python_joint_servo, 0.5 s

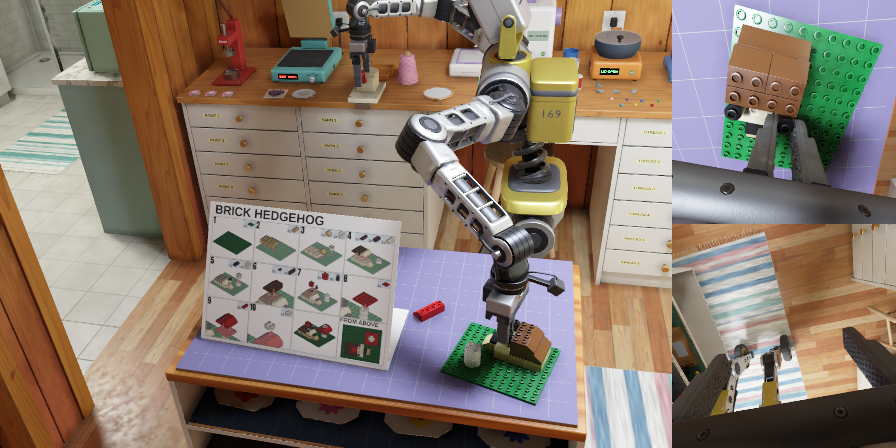R joints 108 50 -97 87 -79 97 -144, 488 -285 229, 0 0 -100, 0 -100 0, 110. L joints 112 54 96 88 75 67 24, 7 666 79, 0 0 -100, 30 95 0, 14. Torso joints 444. Base. Camera 14 1709 1019, 24 -80 -55, -97 -24 -8
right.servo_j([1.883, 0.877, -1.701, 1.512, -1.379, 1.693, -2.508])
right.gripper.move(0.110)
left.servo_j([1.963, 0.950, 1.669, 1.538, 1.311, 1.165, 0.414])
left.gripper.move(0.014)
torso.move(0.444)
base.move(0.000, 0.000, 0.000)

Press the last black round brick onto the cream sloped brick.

right.servo_j([1.884, 0.876, -1.701, 1.512, -1.378, 1.693, -2.506])
left.servo_j([1.960, 0.954, 1.685, 1.535, 1.311, 1.153, 0.415])
left.gripper.move(0.000)
